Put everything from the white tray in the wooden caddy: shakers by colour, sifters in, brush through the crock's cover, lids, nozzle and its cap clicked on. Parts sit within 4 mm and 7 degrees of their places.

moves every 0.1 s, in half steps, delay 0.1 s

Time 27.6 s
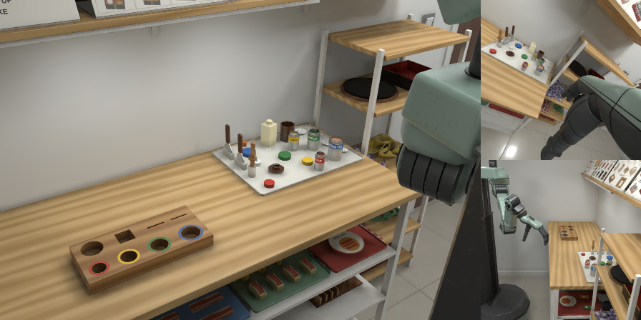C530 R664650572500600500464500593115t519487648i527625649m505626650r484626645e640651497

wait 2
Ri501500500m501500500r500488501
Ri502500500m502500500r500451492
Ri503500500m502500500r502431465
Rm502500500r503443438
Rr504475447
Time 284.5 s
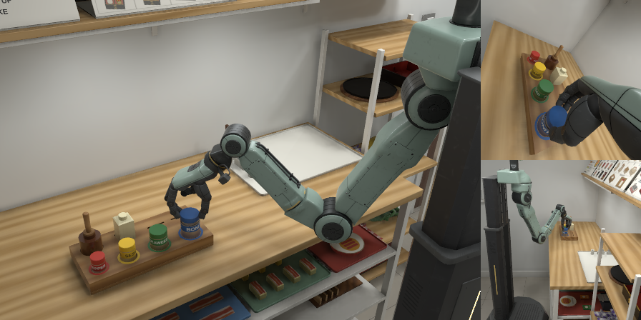C530 R463700520499600500401499515047t520521648i531588650m508588650r487551568e561695508

R500516500
R500514500
R500518500
R500522500
R500522500
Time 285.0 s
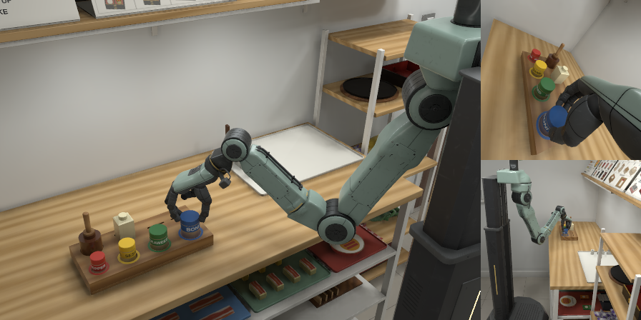C530 R463702521498600500401498515047t520521648i531587650m508587649r487551568e563696507

R500518500
R500506500
R500496500
R500490500
R500486500
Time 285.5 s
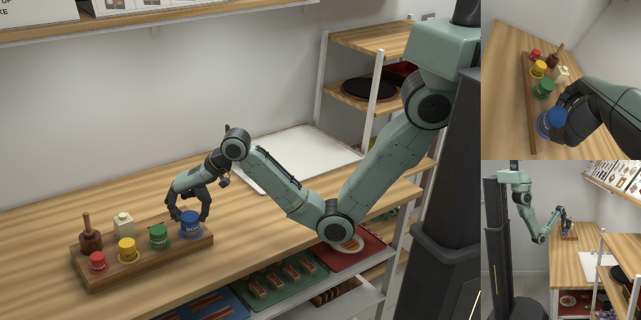C530 R463702521499600500401499515047t520521648i531587650m508588649r487551568e563696508

hold
R502494499
hold
hold
R500508500
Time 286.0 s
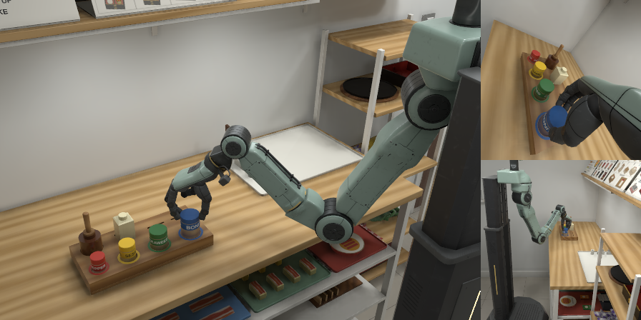C530 R463700520499600500401499515047t520521648i531587650m508588649r487551568e562695508

R500514500
R500510500
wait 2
Rt500508499i500496499m500496499
Rt500501500i500500501m500499500
Rt500499500i500501500m500501500
hold
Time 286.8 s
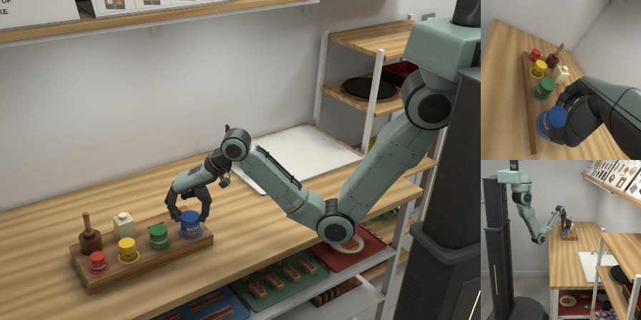C530 R463702520498600500401498515050t519519648i531588651m508589650r487551568e563696507

Rt500499500i500501500m500501500
Ri500502500m500501500
Rt500496500i500505500m500506500r500500501
Rt500493500i500509499m500509500r500498506
Rt500495500r500499506
Rt500498500r500499507
Rt500501500r500499506
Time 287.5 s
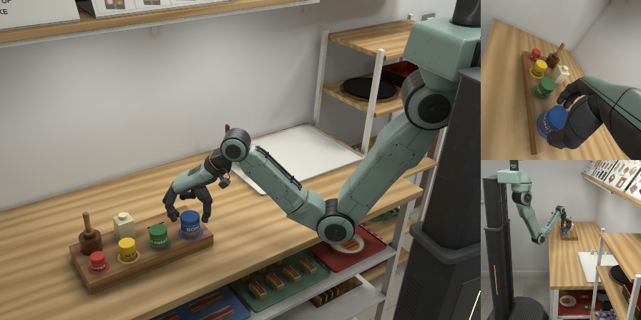C530 R463702520499600500401499515066t519513648i531598650m508598650r487550573e563696507

Rr500499505
Rr500499503
hold
R500498500
hold
R501488502
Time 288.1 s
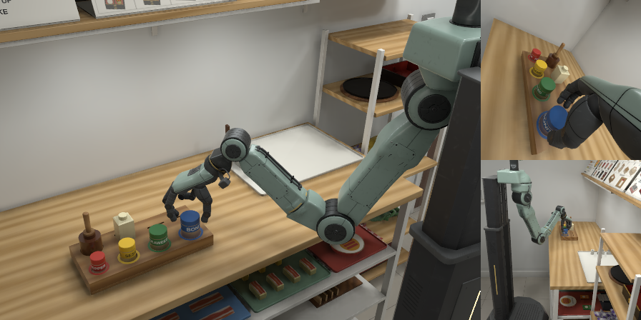C530 R463702520499600500401499515065t519514648i531598650m508598650r487548579e563696507

R503472505500502500500
R511464522500506500500
R521464548500512500500
R533468571500516500500
R539474586500516500500
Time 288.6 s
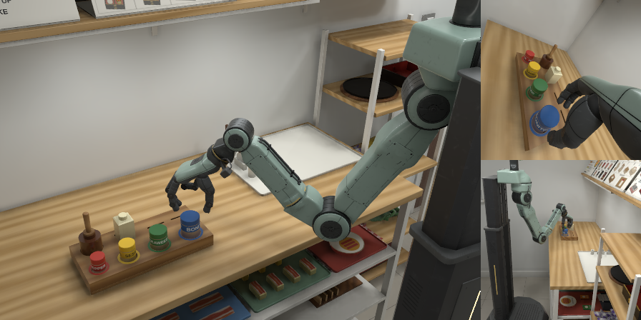C530 R466695526498600500402498520065t519514648i531598650m508598650r487548580e561694510

R542480591499516498500
R542482591501516497500
R542484591502516499500
R542484591502516499500
R542486591500516500500
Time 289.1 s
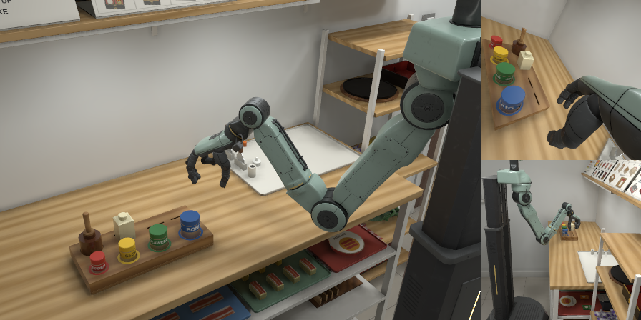C530 R477689551498600500406498535065t519514648i531598650m508598650r487548580e562694519

R543486593499516498500
R543486593501516497500
R541484592502516499500
R541484592502516499500
R542486591502516499500
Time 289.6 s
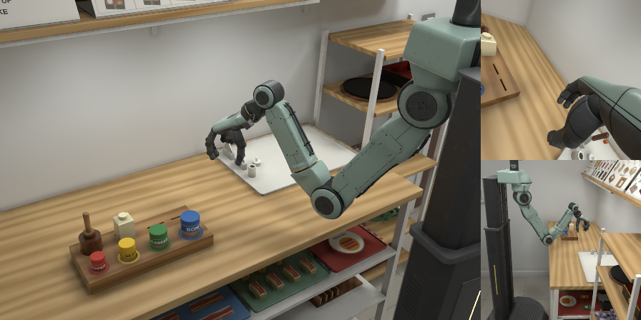C530 R489685577499600500413499549065t519514648i531598650m508598650r487548580e564691531

R542486591502516499500
R542484591502516499500
R542484591502516499500
R542486591500516500500
R542494591500516500500
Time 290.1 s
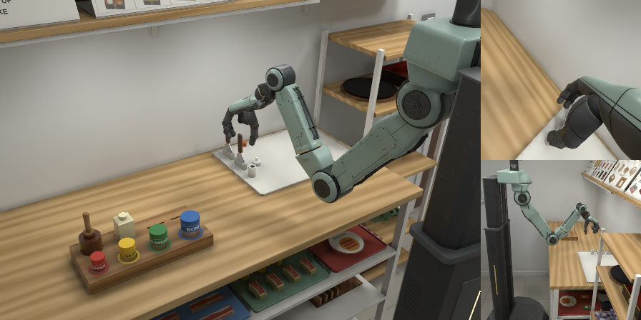C530 R501681603499600500421500562065t519514648i531598650m508598650r487548580e566687543

R542504591502518499500
R541524585502520499500
R535548575503522501500
R526570556503522501500
R516582535502520499500
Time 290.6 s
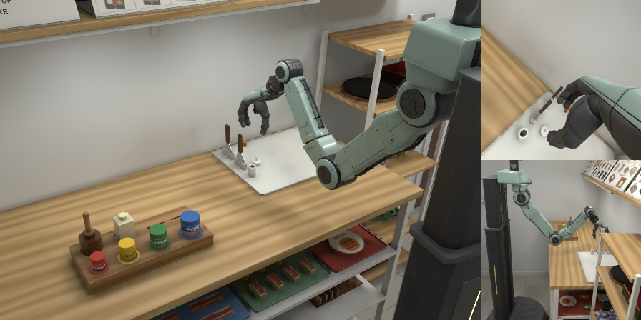C530 R512686627499600499434500575065t519514648i531598650m508598650r487548580e571683552

R507578517502516499500
R502568503503510501500
R499552498503506501500
R499536498
R499524498
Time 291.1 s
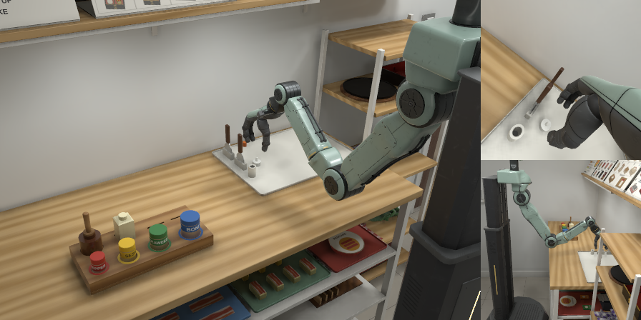C530 R514704632499600500444500583065t519514648i531598650m508598650r487548580e575689546

R499514498
R500504500
hold
hold
hold
R500518500t500504500i499496500m500497500
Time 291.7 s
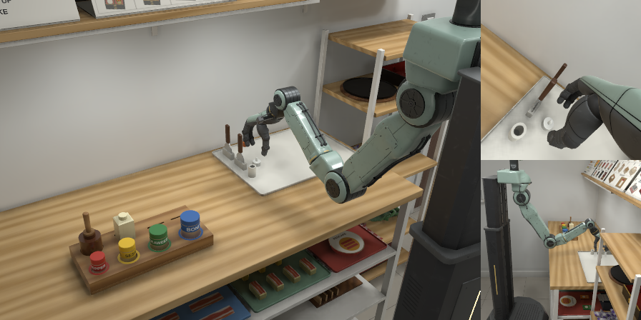C530 R514708632499600500444500583065t519514648i531598650m508598650r487548580e576690545

R500538500t500506500i499495500m500495500
R500552500i500495500
R500552500502500499500t500504500i500495500m500495500
R502542499t500503500i500496500m500495500
R502528499t500499500i500501500m500500501
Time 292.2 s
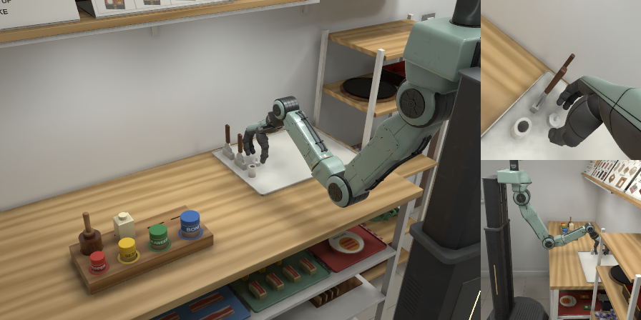C530 R514718632500600500444500583054t519520648i531592650m508593650r487548580e577692542

R500514500t500507500i500497500m500497500r500500499
R500504500t500500501i500499500m500499500r500500501
Rt500502500i500499500m500498499r500500501
Ri500500501
Rt500502500i500499500m500498500
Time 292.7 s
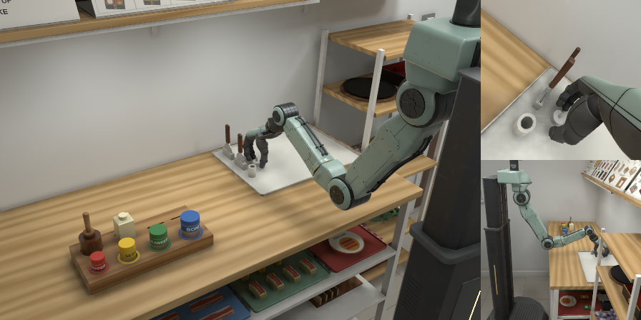C530 R514722632500600501444499583047t519523649i531590650m508589649r487548580e578693540

Rt500504500i500495500m500496501
Rt500505500i500494500
Rt500505500m500495500
Rt500504500i500495500m500494500
Rt500504500i500494500m500494500
Rt500504500i500494500m500495500
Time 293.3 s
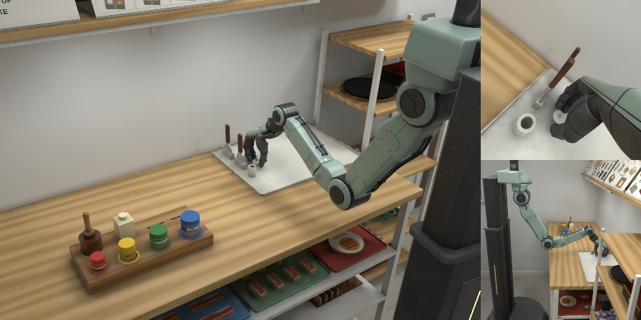C530 R514722632500600501444499583034t520529649i531583650m508582650r487548580e578693540

Rt500504500i500494500m500494500
Rt500501500i500494500m500494500
Rt500505499i500497499m500498499r500500499
Rt501516496i499494498m499494497r500500497
Rt502527492i498490497m499490495r500500496
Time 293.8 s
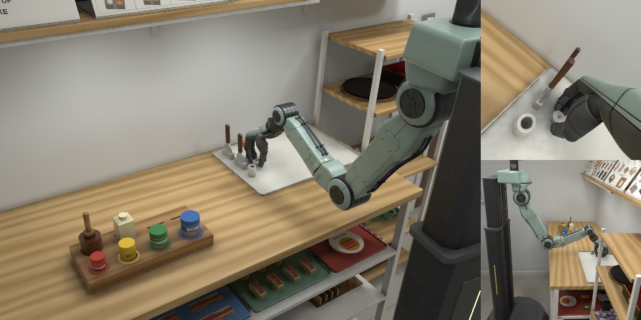C530 R514722632500600501444499583026t520531649i531575650m508576651r487548580e578693540

R500498500t503529491i498488496m499488495r500500496
R500480500500498500500t503528491i498486495m500486494r500500496
R500458500500496500500r500500497
R500436500500490500500r500500497
R499420498498484501500r500501497
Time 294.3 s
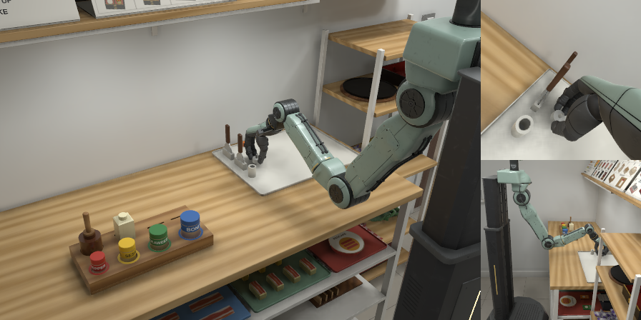C530 R514717632500600501443499582022t520534649i531575650m508576650r487548574e578692542

R497406499498482501500
R492400495499480498500r500501497
R480400486499478498500
R465406476500474500500
R448422463500474500500r500501498
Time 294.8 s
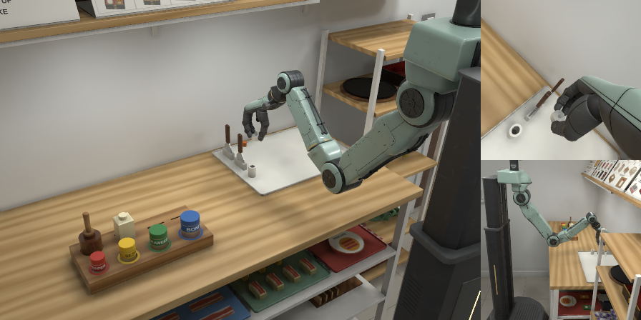C530 R512692631500600501429499571022t520534649i531575650m508576650r487550569e573685552

R433442454497474499500
R422464446497476499500
R417482442500478500500
R417494435500478500500
R421496433498480501500
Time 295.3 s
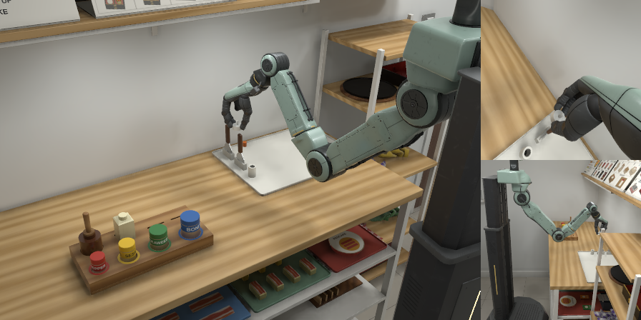C530 R493678617500600501414500552022t520534649i531575650m508576650r487551567e561678554

R426498430498482501500
R428500426498480501500
R431500422501480502500
R433498421501480502500
R436498419498480501500
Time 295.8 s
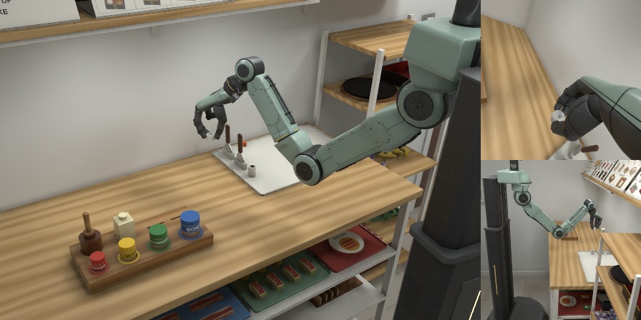C530 R472678597500600501406500535022t520534649i531575650m508576650r487551567e551676547

R439498417498480501500
R441498416500482500500
R443498415500482500500
R444498413499480503500
R444500413499480503500
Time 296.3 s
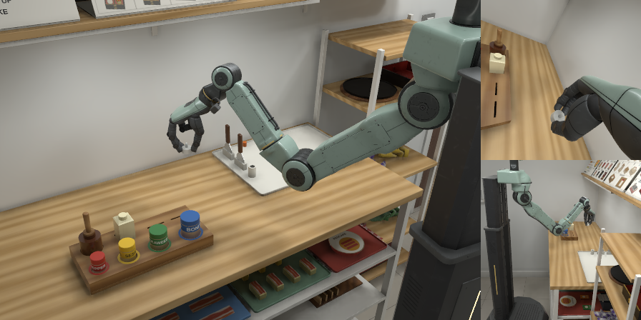C530 R455677574500600501401500516022t520534649i531575650m508576650r487551567e542674538

R444498413500480500500
R445498414500480500500
R445498414498482501500
R444500413498482501500
R445498414499480503500
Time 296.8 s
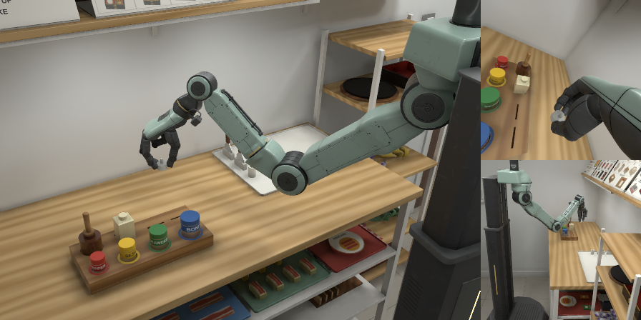C530 R440677549500600501400500497022t520534649i531575650m508576650r487551567e533671528

R445498414499480503500
R445500414498480501500
R445504414500480500500
R450508423501482502500
R457514435499484503500
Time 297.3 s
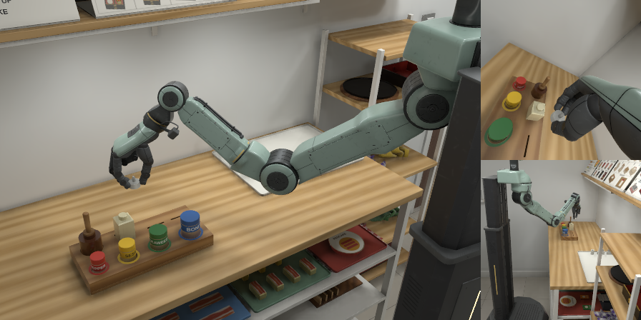C530 R424678525501600501402501478022t520534649i531575650m508576650r487551567e524664519

R473526458499488503500
R490536483498494501500
R499536498498498501500
R499528503
R501518502
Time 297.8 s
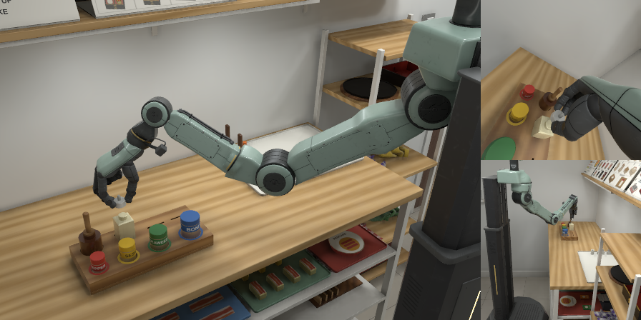C530 R417685514500600500405500469022t520534649i531575650m508576650r487551567e522662514

hold
R500502500
hold
hold
hold
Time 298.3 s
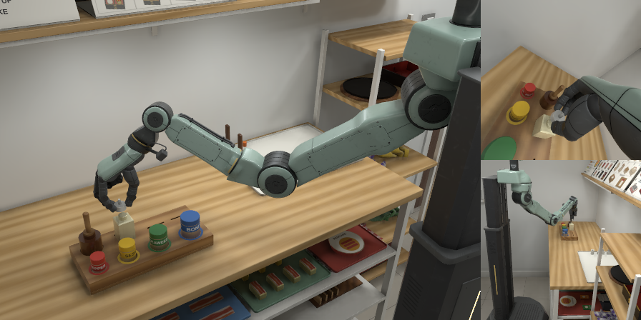C530 R417688514500600500405500469022t520534649i531575650m508576650r487551567e523663514

hold
R504512502501500502500
R506526506
R503530505
R501526502
R500524500
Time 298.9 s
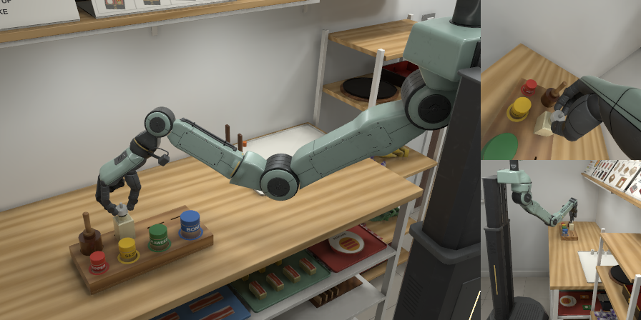C530 R418692515499600501405499469022t520534649i531575650m508576650r487551567e525666514

R500522500
R500522500
R500522500
R500530500
R500536500
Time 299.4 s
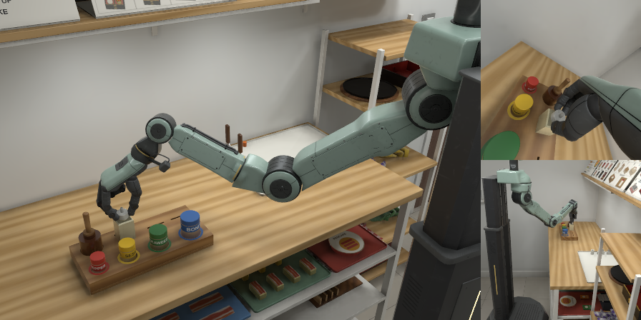C530 R418696515498600501405498469022t520534649i531574649m508575649r487551567e526667514

R500534500
R503526501
R501510502
R500496500
R500490500
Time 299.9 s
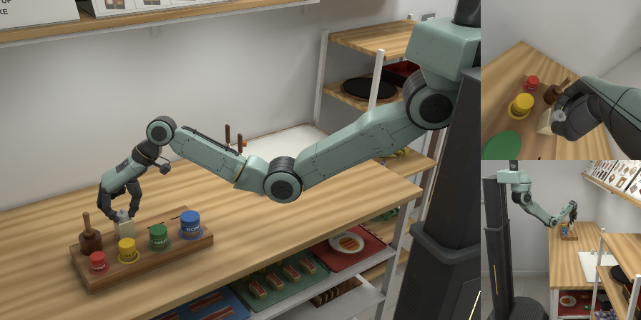C530 R418697515498600501405498469022t520534649i531574649m508575649r487551567e526667514

R502486499
R503486501
hold
R500496500
hold
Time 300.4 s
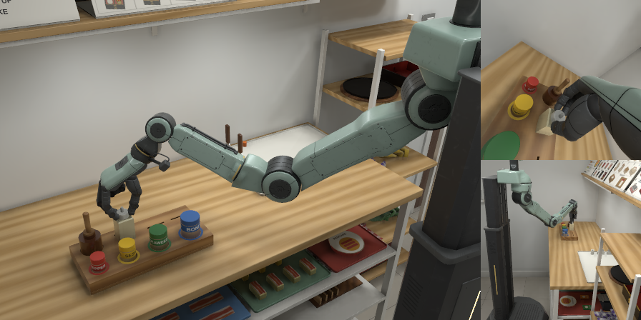C530 R418695515499600501405499469022t520534649i531574649m508575649r487551567e526667514

hold
hold
R503506501
R501514502
hold
R500502500
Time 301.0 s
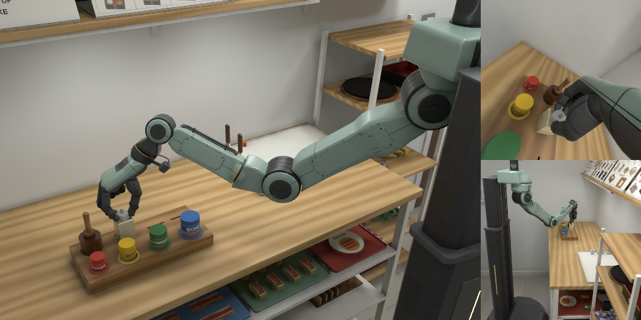C530 R418697515499600501405499469022t520534649i531574649m508575649r487551567e526667514

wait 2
Rt501515496i499494498m500493497
Rt501500500i500499500m500499500
Rt500499500i500501500m500501500
hold
Rt500500499i500501500m500501500
Ri500501500m500501500
Rt500496500i500505500m500505500r500500501
Rt500492500i499511500m500510500r500498506
Rt500494500i500509500m500511500r500499506
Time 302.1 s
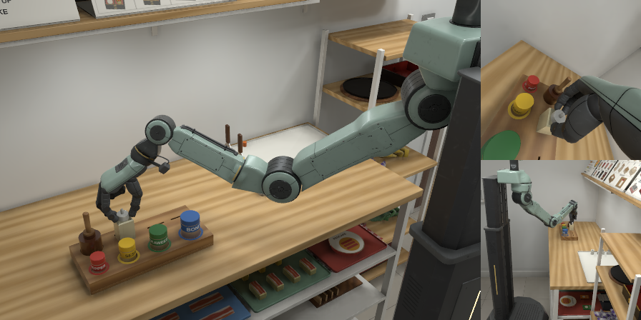C530 R418697515499600501405499469029t520530648i531578649m508579649r487551568e526667514

Rt500498500m500509500r500499507
Rm500501500r500499506
Rm500498500r500499505
Rr500500503
hold
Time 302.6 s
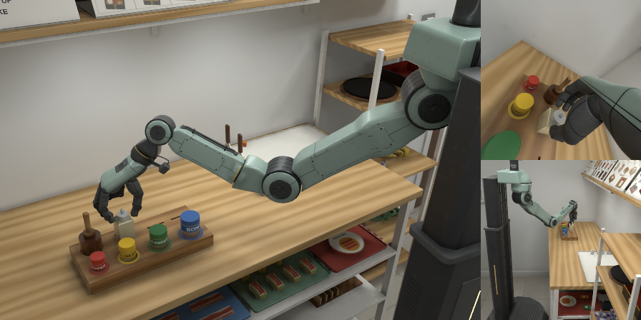C530 R418697515499600501405499469043t520525649i531587650m508588649r487548578e526667514

R502498499r500500501
hold
R501488502
R501470502
R507456512500502500500
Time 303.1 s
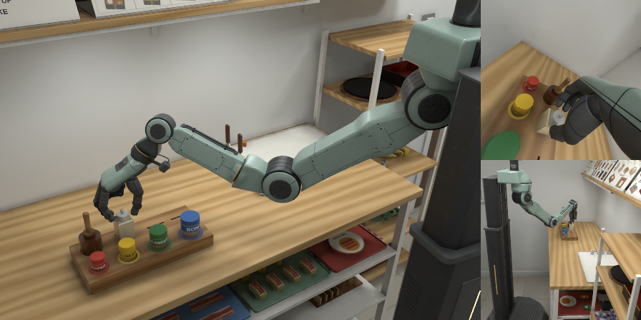C530 R418695515499600501405499469043t520525649i531587650m508587649r487548580e526667514

R518452527500506500500
R531456540501514502500
R537470550499526503500
R541482557498532501500
R545490560498534501500
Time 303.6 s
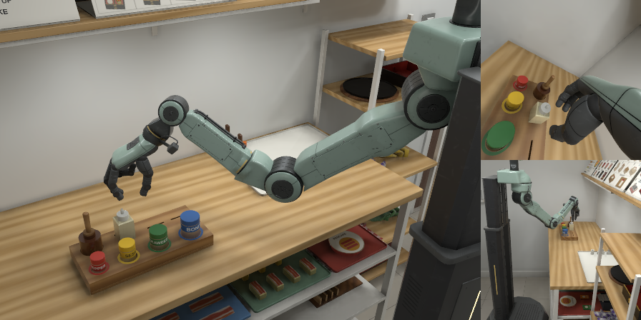C530 R425684525497600501401497484043t520525649i531587650m508587649r487548580e528669517

R548498565498536501500
R548502569501536502500
R549502571501536502500
R551502570498534501500
R552504572498534501500
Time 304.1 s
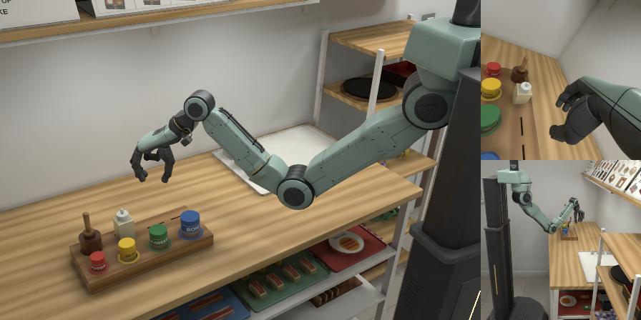C530 R438683544494600501402494518043t520525649i531587650m508587649r487548580e537677521

R552504572501536502500
R551504570501536502500
R551502570500536500500
R551502570498536501500
R551502570499534503500
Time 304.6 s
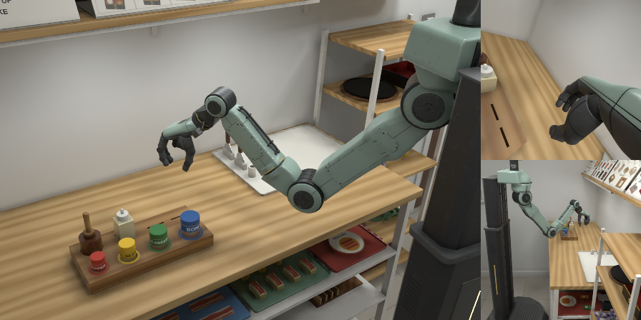C530 R452684564492600502413492550043t520525649i531587650m508587649r487548580e546683524

R551504570501534502500
R551502570500536500500
R551502570500536500500
R549504571501536502500
R549504571499536503500
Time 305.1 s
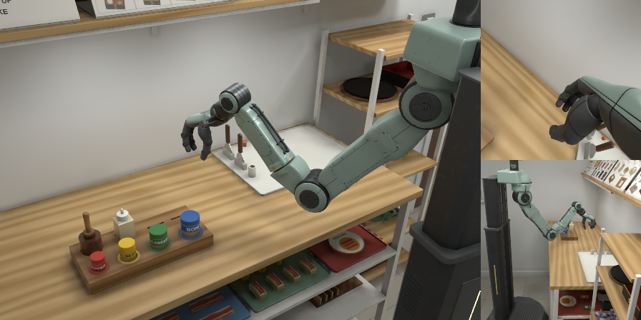C530 R466685584491600504435491576043t520525649i531587650m508587649r487548580e551685529

R549502571499534503500
R547502572501534502500
R545502571501536502500
R543500572501536502500
R543502572499534503500
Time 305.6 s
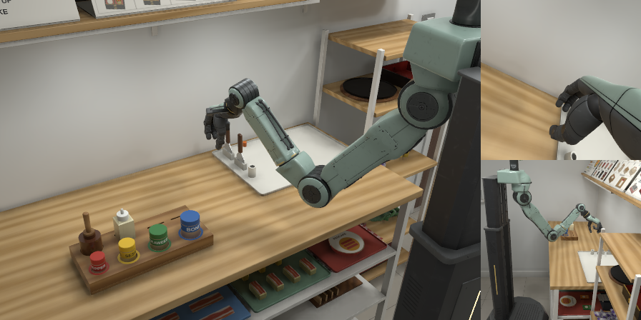C530 R479685604489599506465491593043t520525649i531587650m508587649r487548580e555685534

R542502575499534503500
R539502577501536502500
R536502576501536502500
R533502576501534502500
R531500577501534502500
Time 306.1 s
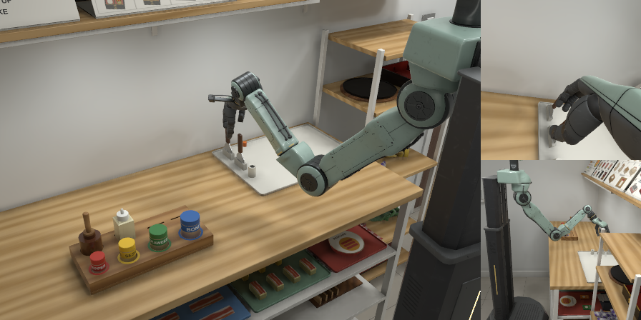C530 R490686625489599509498491600043t520525649i531587650m508587649r487548580e555681542

R528500579499534503500
R526502580499536503500
R525504578501536502500
R522508576501534502500
R518512570501534502500
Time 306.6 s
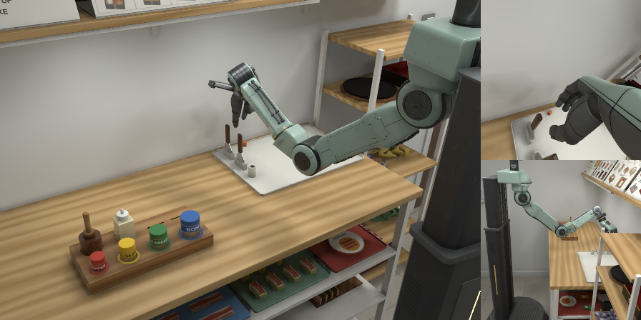C530 R498687648490599511532493594043t520525649i531587650m508587649r487548580e551672554

R517520564501534502500
R516530558500534504500
R513544550502526503500
R511562542
R507570528
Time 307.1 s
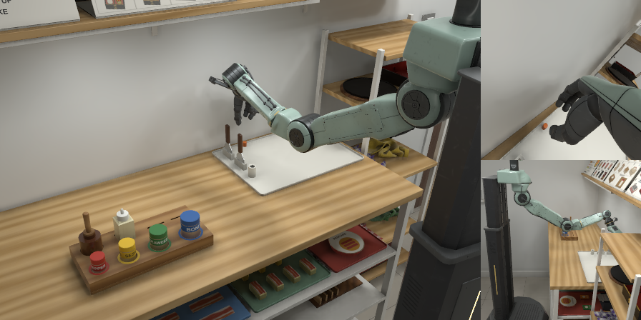C530 R502696664491599513557494582043t520525649i531587650m508587649r487548580e548658564

R504564514500500500500
R499550503
R499536498
R498524497
R499512498
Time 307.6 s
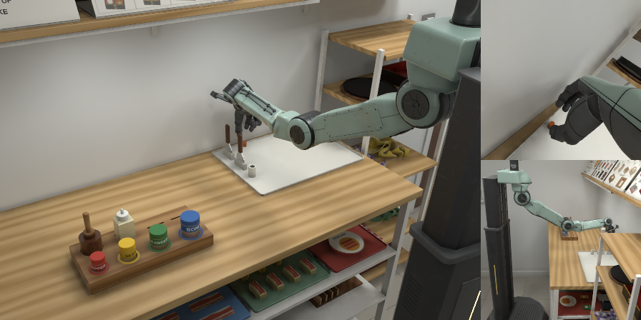C530 R503710667492599513558494582043t520525649i531587650m508587649r487548580e549657566

hold
R500502500
hold
hold
hold
R500514500t500503500i500498500m500497500
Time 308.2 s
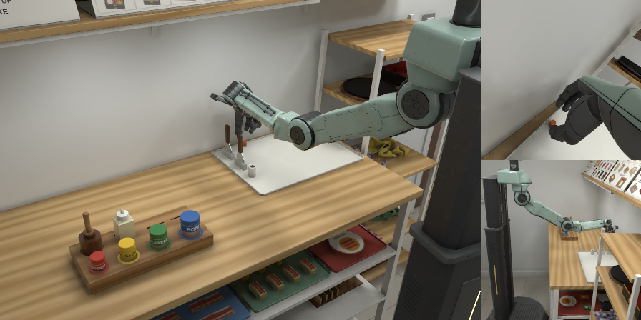C530 R503711667492599513557494582043t520525649i531587650m508587649r487548580e549657566

R502528499t500504500i500496500m500496500
R502536499t500504500m500496500
R501536502t500504500i500496500m500496500
R500530500t500504500i500496500m500496500
R500520500t499504500i500496500m500496500
